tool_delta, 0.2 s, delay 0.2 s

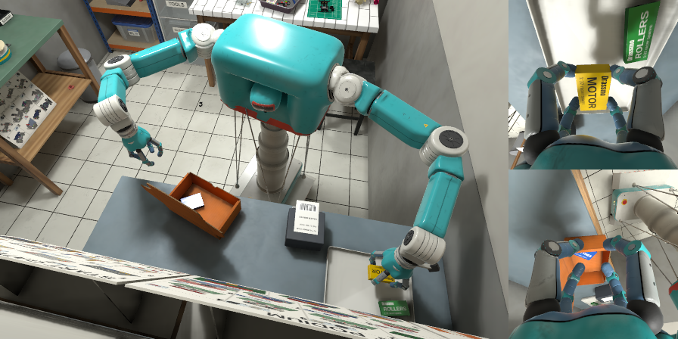R -359 791 571, 22 97 -3, 95 -21 21, 39, tips 0 -26 124, 27 0 123, 0 26 124, -27 0 124. L 366 890 209, -10 99 -7, 58 0 -81, 57, tips 0 35 122, 35 0 123, 0 -35 122, -35 0 122. Base. Camera 1747, -1 84 55, 100 2 0

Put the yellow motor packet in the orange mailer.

R500500500500500500499i500500500m500500500r500500500 L455435467499500481485t500488497i481500494m500519495r519500494 B500500500
